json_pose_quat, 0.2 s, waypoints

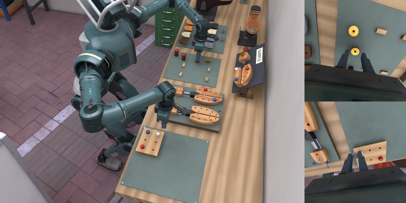R 406 -274 92, 0 0 -100, 5 -100 0, 18. L 433 307 42, 1 0 -100, 5 -100 0, 37. Base. Camera 605 -991 1058, -23 63 -74, 94 33 -1
{"right": {"position": [0.406, -0.274, 0.092], "rotation": [0.002, 1.000, 0.024, -0.001], "gripper": 0.018}, "left": {"position": [0.433, 0.307, 0.042], "rotation": [0.000, 1.000, 0.026, 0.003], "gripper": 0.037}, "base": [0.000, 0.000, 0.000]}

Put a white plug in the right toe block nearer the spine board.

{"right": {"position": [0.432, -0.211, 0.099], "rotation": [0.001, 1.000, 0.023, 0.000], "gripper": 0.000}, "left": {"rotation": [0.005, 1.000, 0.026, 0.008]}, "base": [0.000, 0.000, 0.001]}
